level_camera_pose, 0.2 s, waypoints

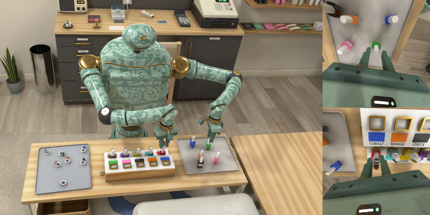R 123 1162 1150, 0 100 -1, -91 0 -41, 22. L 375 1179 1244, 0 100 0, -12 0 99, 32. Base. Camera 1268, 6 62 78, 100 -9 0
R531790538500600499409500459022 L594795561500600500488500599032 B500500500

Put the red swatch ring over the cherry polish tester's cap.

R531795537500600499409500459000 L594799561
